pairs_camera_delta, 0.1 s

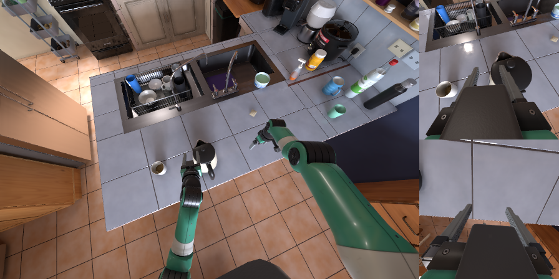R 282 33 820, 0 36 93, 93 -34 13, 80. L -88 73 676, -12 -48 87, 99 -15 5, 48. Base. Camera 903, 0 -36 -93

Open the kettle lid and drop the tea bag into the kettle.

R: position x=+0 y=+0 z=+0 rotation rx=+0.1 ry=-0.1 rz=+0.0 | L: position x=+53 y=-5 z=-4 rotation rx=+2.0 ry=+0.0 rz=+2.7
